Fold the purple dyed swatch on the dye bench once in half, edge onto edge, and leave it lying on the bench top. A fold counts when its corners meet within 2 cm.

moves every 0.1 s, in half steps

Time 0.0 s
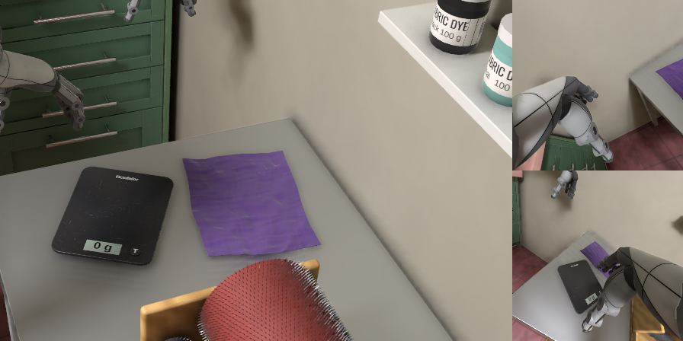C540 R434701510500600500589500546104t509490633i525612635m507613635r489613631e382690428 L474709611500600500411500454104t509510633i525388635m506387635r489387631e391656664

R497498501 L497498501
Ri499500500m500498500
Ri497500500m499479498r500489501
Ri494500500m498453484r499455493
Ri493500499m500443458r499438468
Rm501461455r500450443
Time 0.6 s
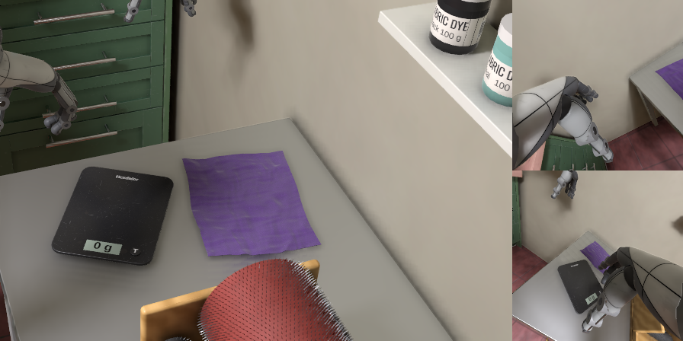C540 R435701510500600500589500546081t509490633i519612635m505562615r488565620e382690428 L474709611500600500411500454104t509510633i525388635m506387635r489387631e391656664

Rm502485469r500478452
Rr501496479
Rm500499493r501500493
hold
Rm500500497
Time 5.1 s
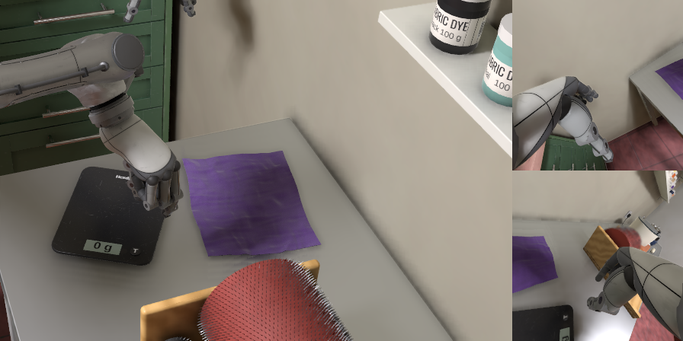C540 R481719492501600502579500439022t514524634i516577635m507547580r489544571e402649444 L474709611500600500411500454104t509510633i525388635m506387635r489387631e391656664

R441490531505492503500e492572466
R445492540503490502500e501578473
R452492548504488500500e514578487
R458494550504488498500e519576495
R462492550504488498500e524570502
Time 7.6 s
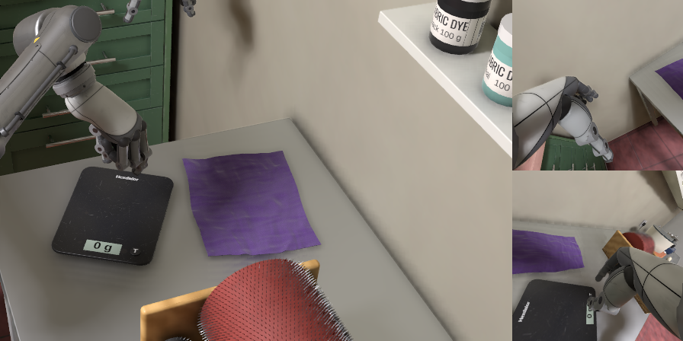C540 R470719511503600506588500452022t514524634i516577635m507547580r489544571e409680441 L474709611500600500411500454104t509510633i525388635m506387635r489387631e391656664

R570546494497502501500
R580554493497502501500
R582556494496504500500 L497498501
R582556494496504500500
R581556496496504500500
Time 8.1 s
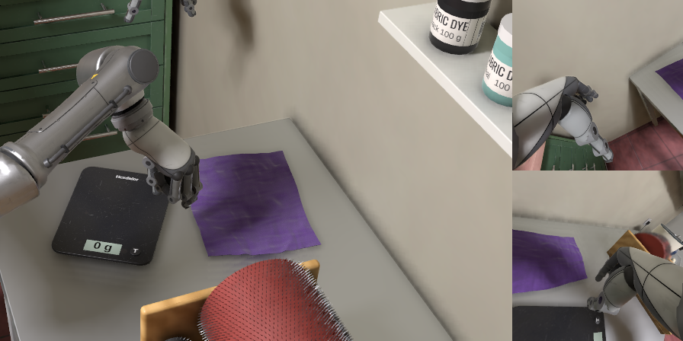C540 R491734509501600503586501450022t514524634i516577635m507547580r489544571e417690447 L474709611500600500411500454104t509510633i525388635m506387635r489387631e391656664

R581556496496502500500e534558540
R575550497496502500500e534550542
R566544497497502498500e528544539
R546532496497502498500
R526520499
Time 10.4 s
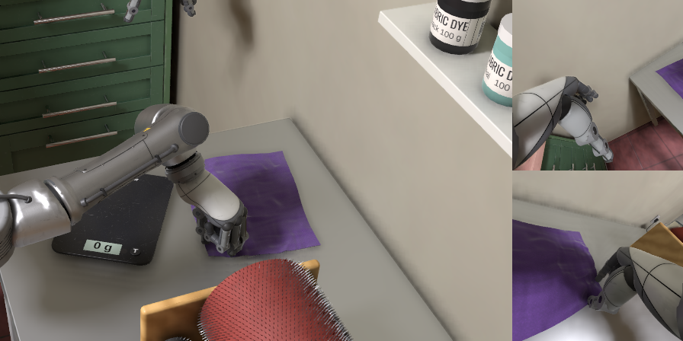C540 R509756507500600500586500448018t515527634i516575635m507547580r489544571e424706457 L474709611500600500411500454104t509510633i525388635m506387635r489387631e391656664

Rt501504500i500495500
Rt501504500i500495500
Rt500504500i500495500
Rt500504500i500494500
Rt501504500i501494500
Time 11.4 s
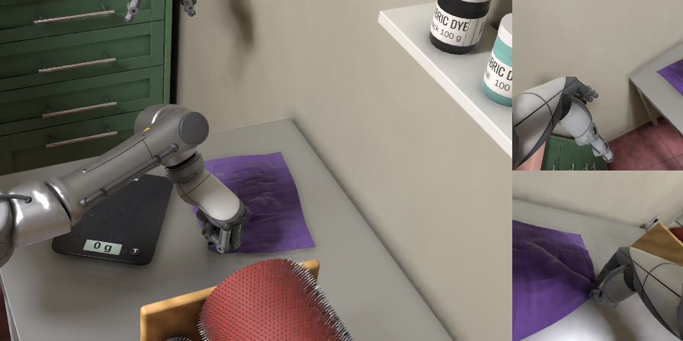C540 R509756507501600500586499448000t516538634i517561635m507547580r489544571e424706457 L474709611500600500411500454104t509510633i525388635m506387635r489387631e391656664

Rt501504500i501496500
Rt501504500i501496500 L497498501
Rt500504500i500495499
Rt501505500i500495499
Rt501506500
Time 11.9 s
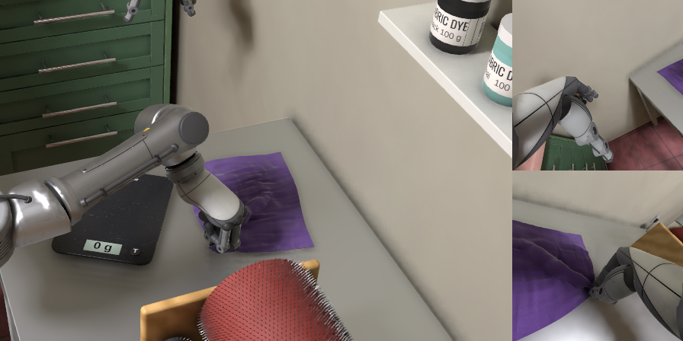C540 R509756507500600500586499448000t517542635i518558636m507547580r489544571e424706457 L474709611500600500411500454104t509510633i525388635m506387635r489387631e391656664

Rt501505498m500500499
Rt501510496i502489496m500500497r500500497
Rt501511496i502488496m500500496
Rt501511497r500500497
Rt501511497m500500497r500500497
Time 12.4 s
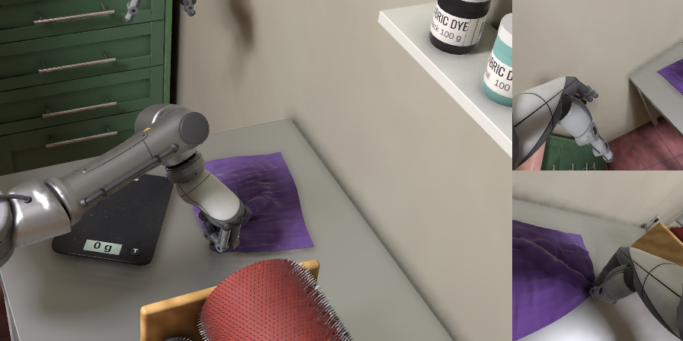C540 R509756507500600500586500448000t517542635i518557636m507547577r489544568e425706457 L474709611500600500411500454104t509510633i525388635m506387635r489387631e391656664

Rt501511497m500500497r500500497
Rt501511497m500500497r500500497
Rt501510497m500500497r500501497
R497502501t501510497m500500497
R498494503496500502500t501510497m500501497r500501498
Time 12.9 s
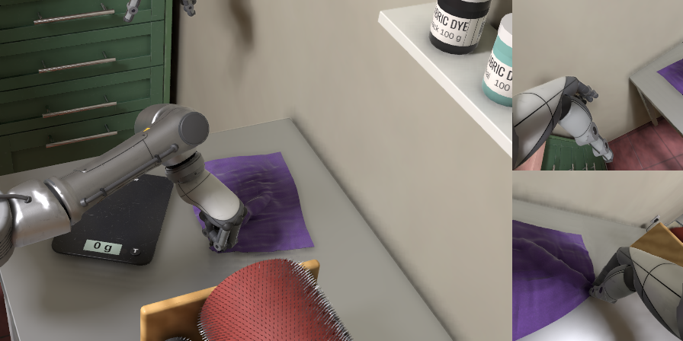C540 R509756507500600500586500448000t517542635i518558636m507547572r489545564e424706457 L474709611500600500411500454104t509510633i525388635m506387635r489387631e391656664

R500486507491500504500t501510497r500501498
R507472516484500507500t501510497
R511458525481500510500t501510497
R513452533479500513500t501510497
R515456534479500513500t501510497e553470565
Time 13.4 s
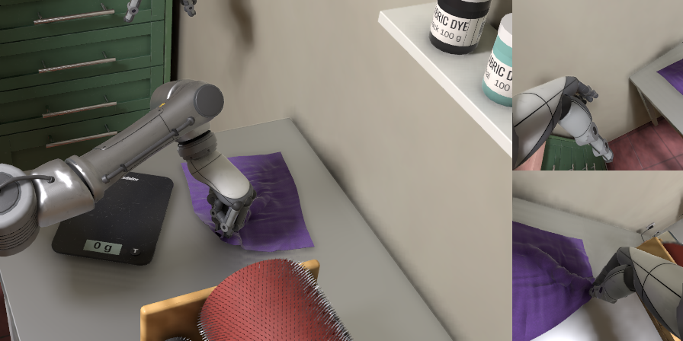C540 R511749511493599487586500448000t517542635i518558636m507548570r489546562e433703466 L474709611500600500411500454104t509510633i525388635m506387635r489387631e391656664

R512466528482500511500t501510497e544466555
R506476517487500506500t501510497e528476536
R500488507t501510497e515492522
Rt501510497
R497496501500500500500t501510497
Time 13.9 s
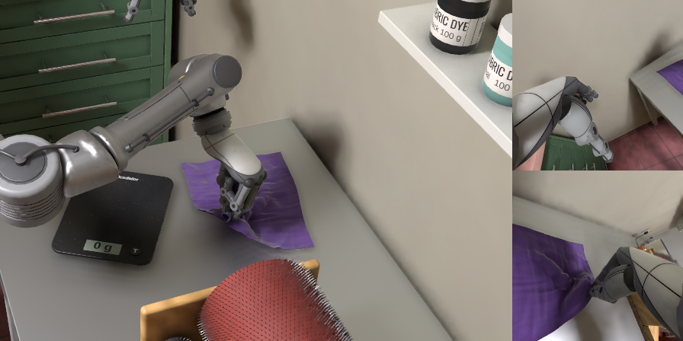C540 R514744514487597478586500448000t517542635i518558636m507548570r489546562e439697473 L474709611500600500411500454104t509510633i525388635m506387635r489387631e391656664

Rt501510497
R498498503499500502500t501510497
R504498514493500505500t501510497e518492529
R512498528482500511500t501510497e535478559
R522496547469500517500t501510497e551472600
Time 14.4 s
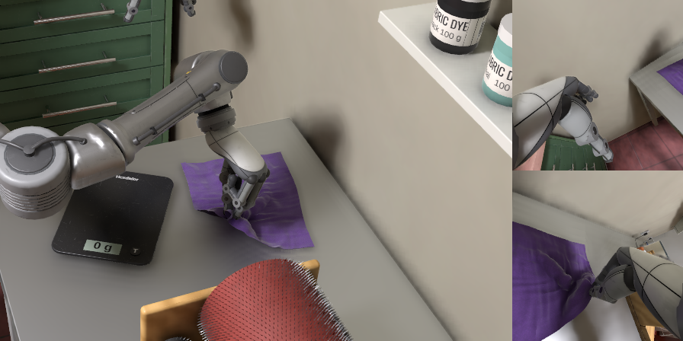C540 R515745516483595472586501448000t517542635i518558636m507548570r489546562e442695479 L474709611500600500411500454104t509510633i525388635m506387635r489387631e391656664

R527496562462498522500t501510497e557470634
R527496570465494517500t501510497e546468630
R521498572475488511500t501510497e532468613
R514500568488482505500t501510497e520474583
R509504565497478501500t501510497e512476560
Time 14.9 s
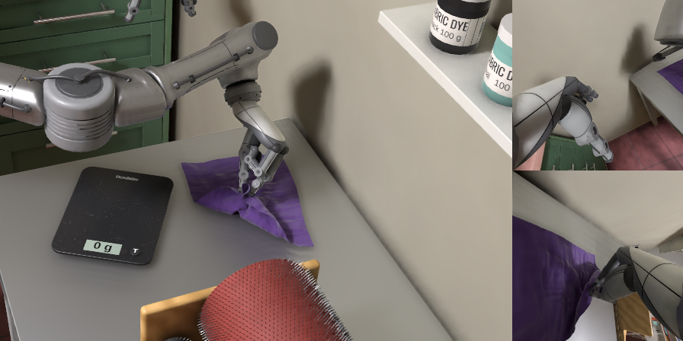C540 R521744532473582449589500454000t517542635i518558636m507548570r489546562e452687506 L474709611500600500411500454104t509510633i525388635m506387635r489387631e391656664

R505504551501482498500t501510497e507482543
R502502536501488498500t501510497e504492530
R500500521500492500500t501510497
R498500508
hold
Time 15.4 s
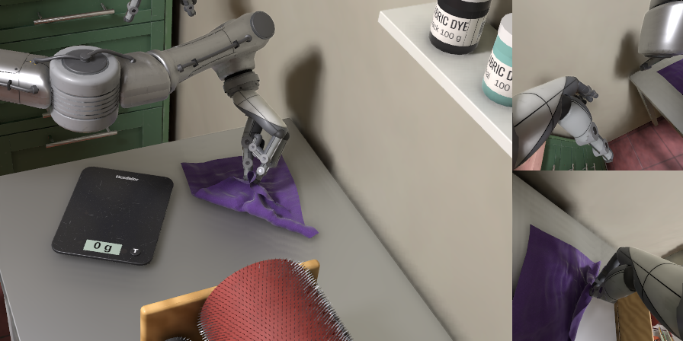C540 R523745540479582446593500464000t517542635i518557636m507548570r489546562e453684511 L474709611500600500411500454104t509510633i525388635m506387635r489387631e391656664

hold
R492498507503492499500
R484498516503482499500
R474498529504468498500
R468500539505458499500
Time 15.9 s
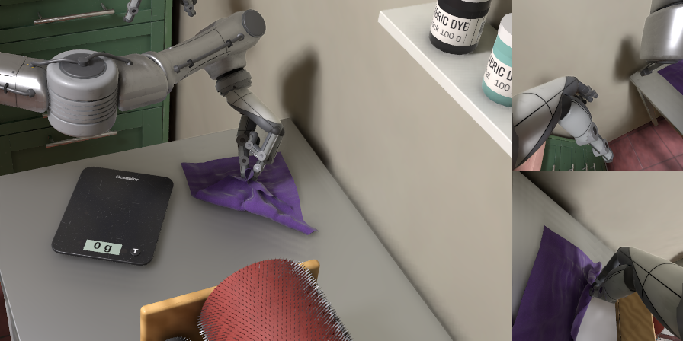C540 R521746543486583445597500476000t517542635i518557636m507548570r489546562e453683507 L474709611500600500411500454104t509510633i525388635m506387635r489387631e391656664

R462500538507452500500
R458500534506450501500t501511497
R448502523506450501500t501511497
R439502514506450501500t501511497
R434502503506454501500
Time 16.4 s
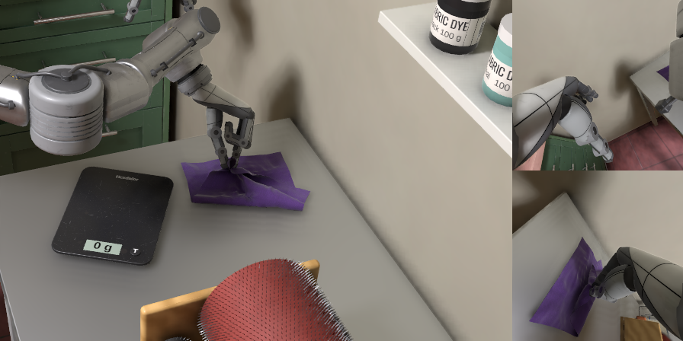C540 R510747551510585449598500519000t517542635i518557636m507548570r489546562e449681492 L474709611500600500411500454104t509510633i525388635m506387635r489387631e391656664

R436506496505458503500
R450514495503472502500t501510496
R465520496502486501500
R478522499t501511497
R485518498t501511497
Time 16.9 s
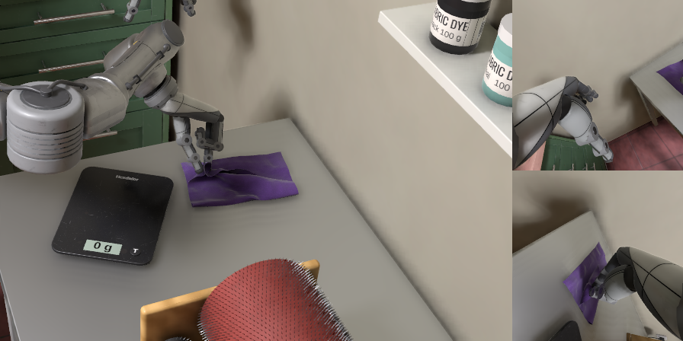C540 R500751550521586454591500540000t517541635i518557636m507548570r489546562e445680482 L474709611500600500411500454104t509510633i525388635m506387635r489387631e391656664

R490512497
R494502499t501511497
Rt501511497
R497496501t501511497
hold
Rt501510497i502489497
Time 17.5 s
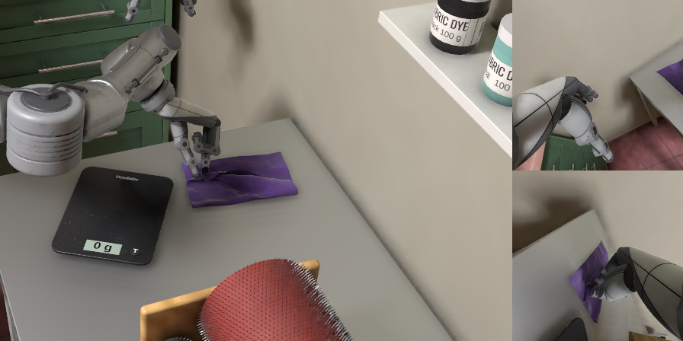C540 R499753550520587454592500540000t517542635i518557636m507548570r489546562e445681482 L474709611500600500411500454104t509510633i525388635m506387635r489387631e391656664

R497496501t500503498i501497499m500500502r500500502
R497494501t498491499i499511500m500500506r500499506
R497492501t498483499i498523501m500498509r500498509
R497492501t497483499i498522499m500499508
Ri499512499m500500502
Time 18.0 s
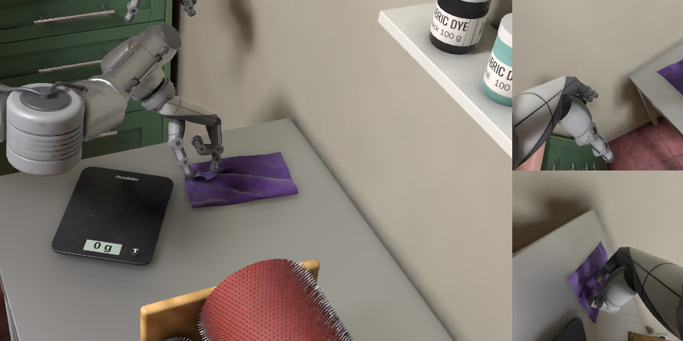C540 R499752550520587454592500540020t514525634i516577636m507546580r489544571e445680482 L474709611500600500411500454104t509510633i525388635m506387635r489387631e391656664

R497494501m500501501
hold
R497494501
hold
R497492501
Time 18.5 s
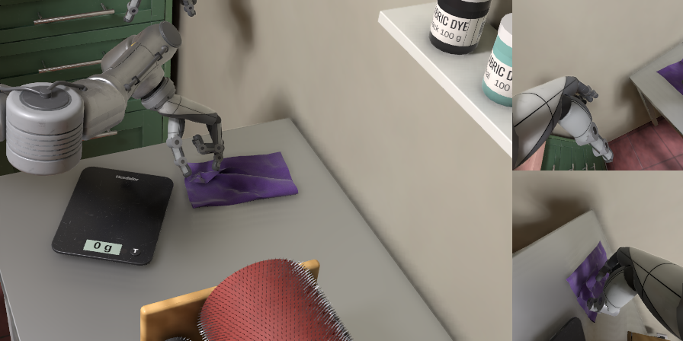C540 R499751550520587454592500540024t514523634i516579636m507547580r489544571e445680482 L474709611500600500411500454104t509510633i525388635m506387635r489387631e391656664

R497482501
R497470501
R499456502
R505446503502502501500
R518448508509514500500
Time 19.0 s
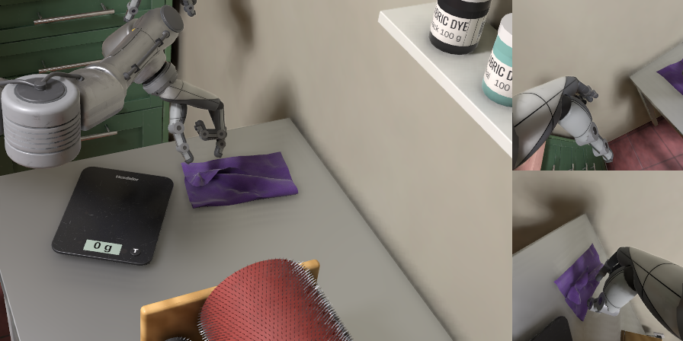C540 R500742550519587455592500539024t514523634i516579636m507547580r489544571e444676481 L474709611500600500411500454104t509510633i525388635m506387635r489387631e391656664

R533460512517528498500
R546472517524540498500
R555484517526546499500
R559490518529548498500
R562494517529548498500
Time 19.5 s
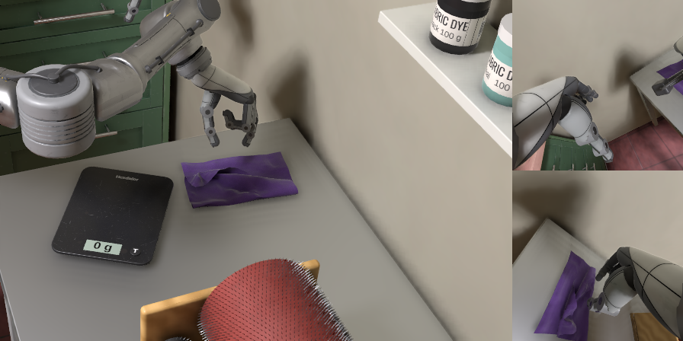C540 R513737555506596471600495501024t514523634i516579636m507547580r489544571e448677489 L474709611500600500411500454104t509510633i525388635m506387635r489387631e391656664

R565500516529548498500
R567504515529548498500
R570508515530548496500
R566510513528546495500
R552510509521536496500
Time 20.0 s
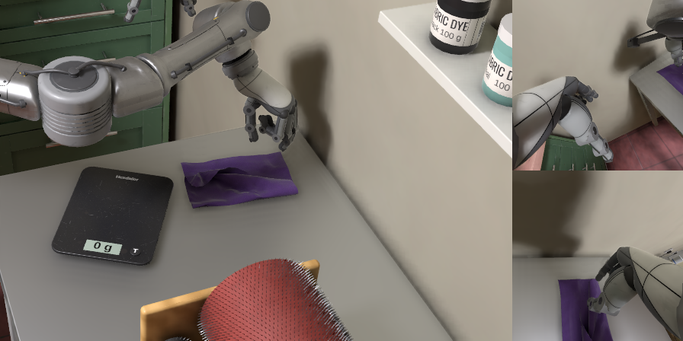C540 R530740559499600495591499459024t514523634i516579636m507547580r489544571e452683502 L474709611500600500411500454104t509510633i525388635m506387635r489387631e391656664

R534506505514526496500
R514502503506514497500
hold
R497496501501500498500
hold
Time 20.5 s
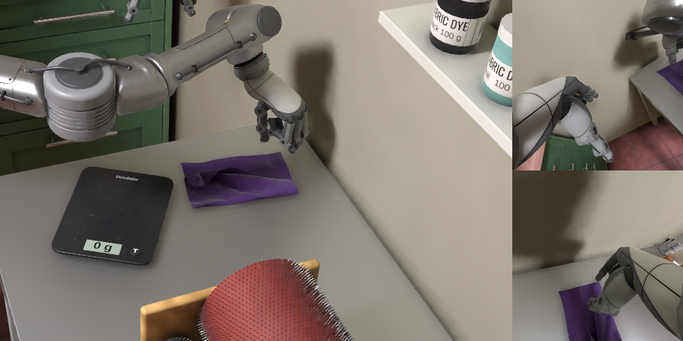C540 R534741560500600500587500451024t514523634i516579636m507547580r489544571e452684506 L474709611500600500411500454104t509510633i525388635m506387635r489387631e391656664

R497498501t500501501i500498500
R493506496498494499500t501504501i500494500
R486514492499488497500t501505500
R478528483499480497500t501503500i500498500
R473538475499476497500t501511498i501490498m500500499r500500499e488526452
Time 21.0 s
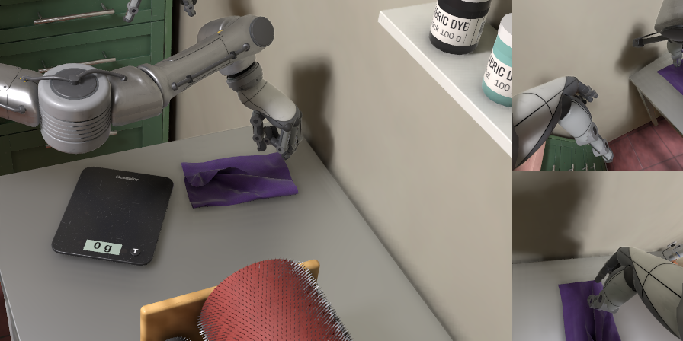C540 R531745557501600499592499461017t515528634i516574636m507547580r489544571e451685501 L474709611500600500411500454104t509510633i525388635m506387635r489387631e391656664

R475534479499478497500t500501500i500498500m500500501r500500501e486526455
R483522486501486498500t500503499i500496499m500500501r500500501
R490508494500492500500t499497501i499503501
hold
hold
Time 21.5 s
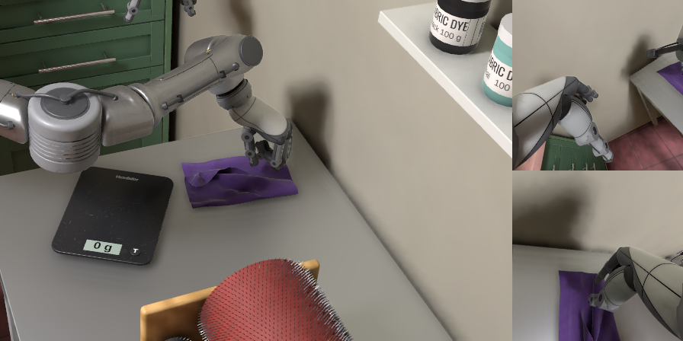C540 R529750555502600499595498470014t515529635i516572636m507547580r489544572e449689493 L474709611500600500411500454104t509510633i525388635m506387635r489387631e391656664

hold
R497502501499496497500
R496510502499492495500
R495520501500486493500
R495524501498484492500
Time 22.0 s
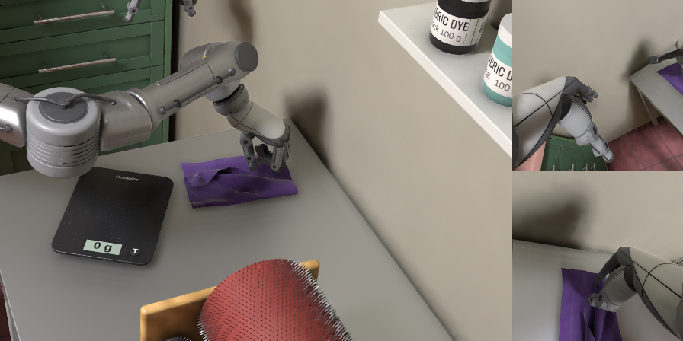C540 R529753555506600499597494476014t515529635i516572636m507547580r489544572e448690492 L474709611500600500411500454104t509510633i525388635m506387635r489387631e391656664

R494520499499490495500
R496514500
hold
hold
hold
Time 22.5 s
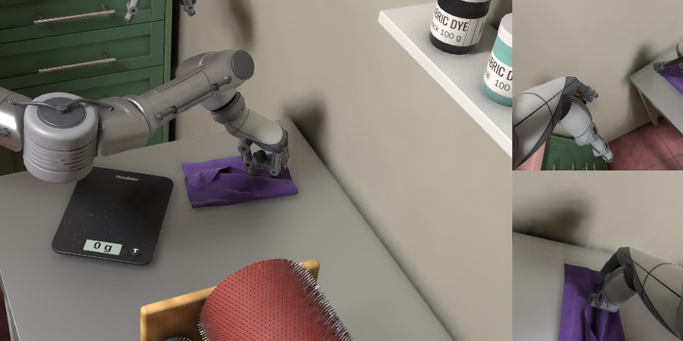C540 R528755555507600498598492479014t515529635i516572636m507547580r489544572e448691491 L474709611500600500411500454104t509510633i525388635m506387635r489387631e391656664

Rt500501500
Rt501504500i500497500
Rt501507500i500493500
hold
Rt501506500i501493500
Rt501505500i501493500
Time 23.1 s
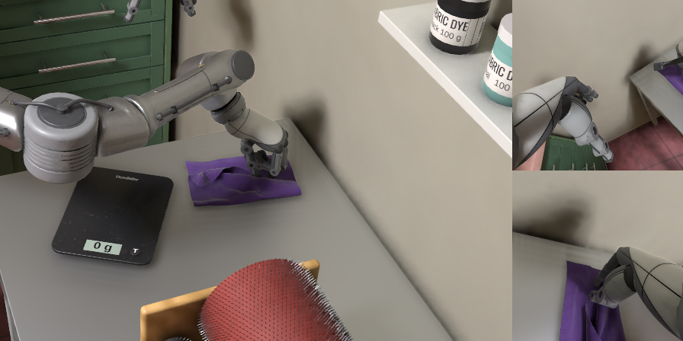C540 R528756555507600499598493479002t516537635i517563636m507547580r489544572e448691491 L474709611500600500411500454104t509510633i525388635m506387635r489387631e391656664

Rt501505500i501493500
Rt501505500i501493499
Rt501505500i501493499
Rt501505500i501494499
Rt501506500
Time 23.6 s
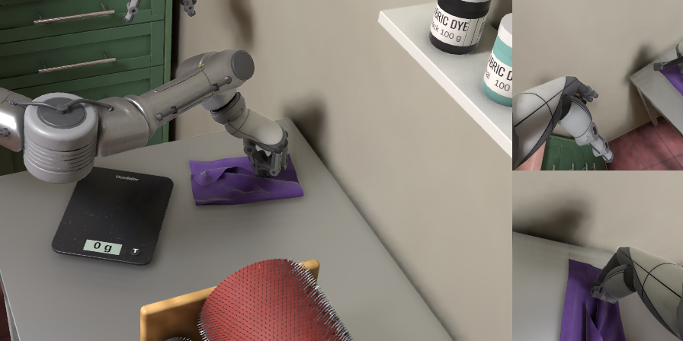C540 R528756555507600498598492479000t517542635i518555636m507547580r489544572e448691491 L474709611500600500411500454104t509510633i525388635m506387635r489387631e391656664

Rt501507500
Rt501507498i500496499
Rt502512496i502490497m500500497r500500497
Rt502512496i502489496
Rm500500496r500500497
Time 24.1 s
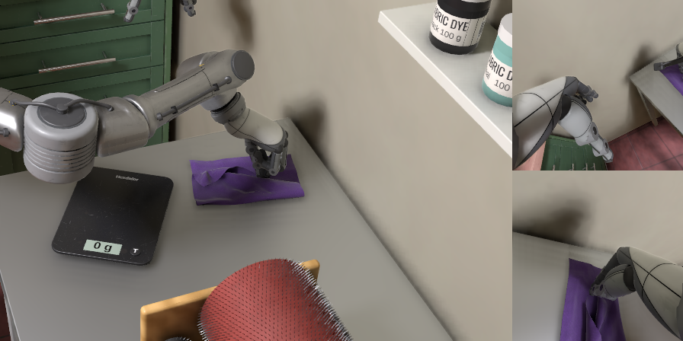C540 R528756555507600498598492479000t517544636i519555636m507547578r489544569e448691491 L474709611500600500411500454104t509510633i525388635m506387635r489387631e391656664

R497498501t501511496m500500497r500500497
R497490501t501511496m500500497r500500497
R495484504t501511496m500500497r500500497
R494480510t501511497m500500497r500500497
R495482513t501511497m500500497r500501497
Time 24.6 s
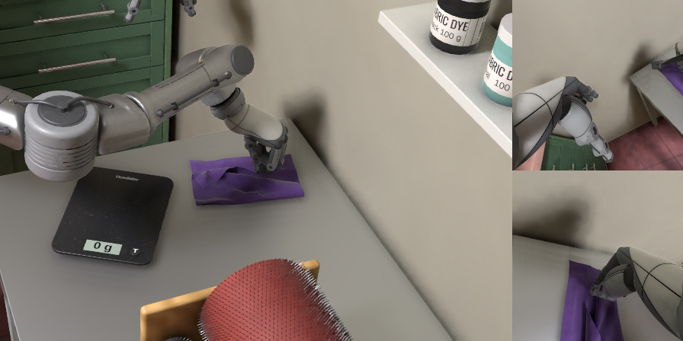C540 R528753556507600498598492479000t517544635i518555636m507547572r489544564e448690491 L474709611500600500411500454104t509510633i525388635m506387635r489387631e391656664

Rt501511497m500500497
Rt501504498i500497499m500501499r500501499
R497498501t501502499i500499500m500500503r500500503
Rt501503498m500499506r500499505
Rt501504498i501496499r500499505
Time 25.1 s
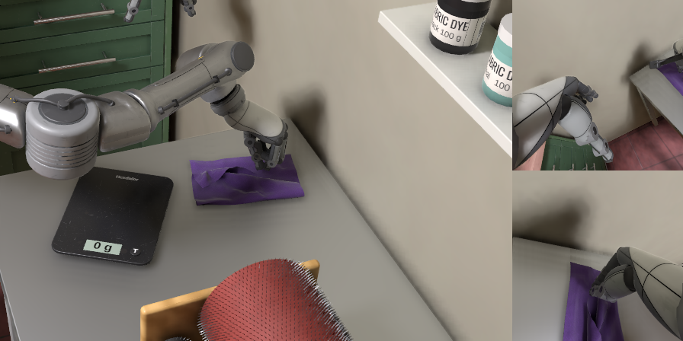C540 R528753557507600498598492479000t517543635i518556636m507547575r489544567e448690492 L474709611500600500411500454104t509510633i525388635m506387635r489387631e391656664

Rt501505498m500500503
Rt501506498i500495498m500501500r500501500
R501494498500502500500t501504499i500498499r500501500
R508490493501506503500t499496500i499506501m500500501r500500501
R515484490500508507500t498487500i499515501m500500504r500499503
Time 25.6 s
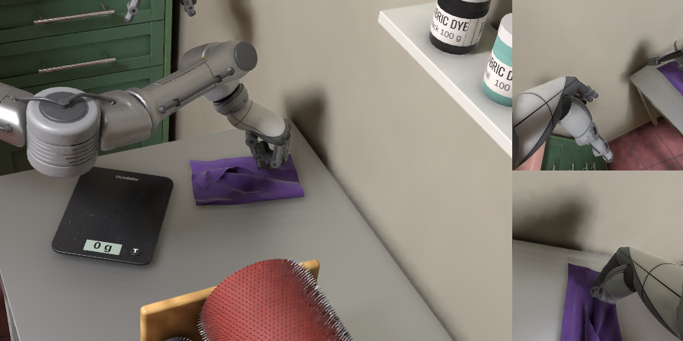C540 R529752556506600498597494477000t517541635i518559636m507547577r489544569e448690492 L474709611500600500411500454104t509510633i525388635m506387635r489387631e391656664

R518482489502508508500t497485500i498516500r500499503
R513484494501508505500t498489499i499511499
hold
R498496499
hold
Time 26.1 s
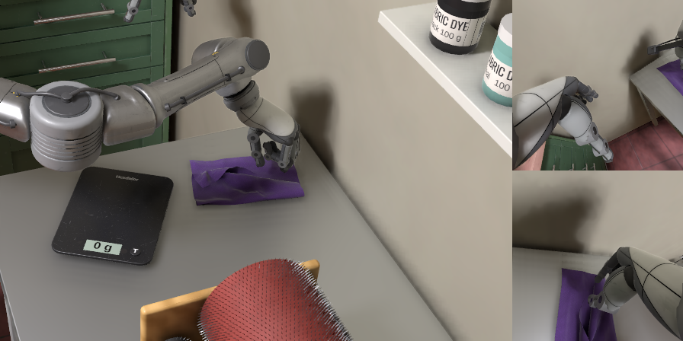C540 R532750554502600499596498473016t515528634i517573636m507548580r489543571e449688494 L474709611500600500411500454104t509510633i525388635m506387635r489387631e391656664

hold
hold
R496504502
R495510501500502500500t500500501
R493520500500504500500
R491524500500506500500t500501500
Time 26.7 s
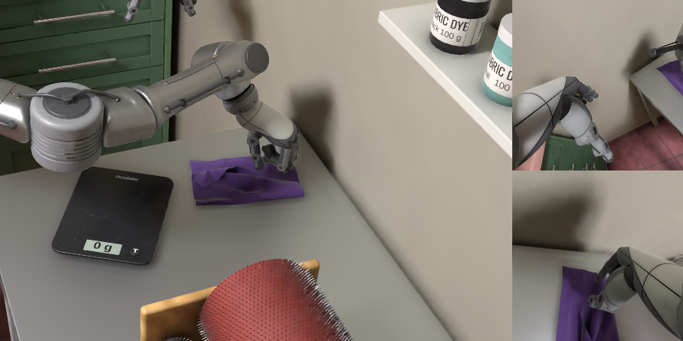C540 R531752554502600499596498471016t515528634i517573636m507548580r489543571e449690495 L474709611500600500411500454104t509510633i525388635m506387635r489387631e391656664

R493522500
R496514500
hold
hold
R497498498
